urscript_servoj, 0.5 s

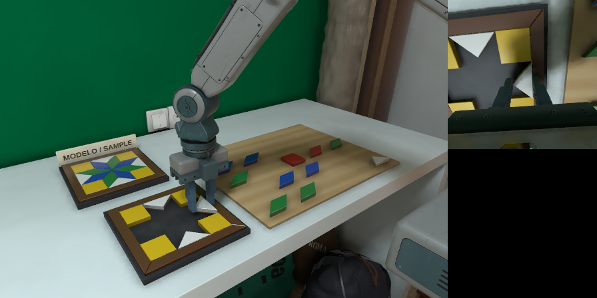R joints -40 51 -5 92 6 37 33, 505 334 31, 0 -1 -100, 0 -100 1, 34. Torso joints 480. Base. Camera 14 617 418, 75 -52 -42, -57 -82 0
servoj([-0.7050, 0.8963, -0.0845, 1.6123, 0.1014, 0.6437, 0.5746])
rq_move(177)
set_torso([0.480])
set_base([0.000, 0.000, 0.0000])

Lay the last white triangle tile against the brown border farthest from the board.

servoj([-0.7049, 0.8902, -0.0851, 1.6133, 0.1008, 0.6490, 0.5746])
rq_move(142)
set_base([0.000, 0.000, 0.0003])
